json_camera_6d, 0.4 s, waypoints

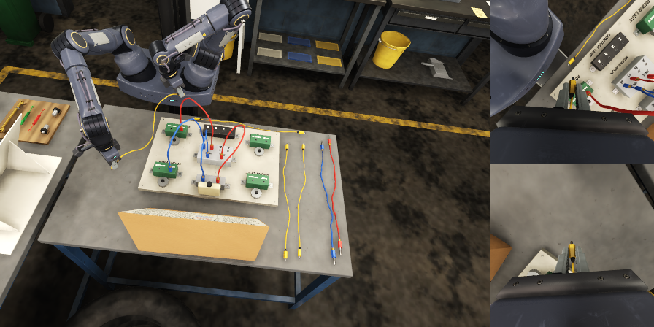R -516 3 1179, -10 57 82, -68 -64 36, 12. L -278 -303 1289, 14 43 89, 54 72 -43, 12. Base. Camera 1108, 10 -56 -82
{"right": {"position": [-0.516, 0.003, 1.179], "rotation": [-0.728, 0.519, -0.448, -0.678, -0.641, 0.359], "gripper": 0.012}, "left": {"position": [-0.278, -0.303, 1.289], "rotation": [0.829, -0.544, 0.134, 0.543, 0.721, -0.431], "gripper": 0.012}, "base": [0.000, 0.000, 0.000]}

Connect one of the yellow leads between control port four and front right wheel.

{"right": {"position": [-0.471, -0.022, 1.186], "rotation": [-0.906, 0.417, -0.067, -0.394, -0.776, 0.492], "gripper": 0.000}, "left": {"position": [-0.221, -0.288, 1.286], "rotation": [0.944, -0.200, 0.262, 0.312, 0.801, -0.511], "gripper": 0.000}, "base": [0.000, 0.000, 0.000]}
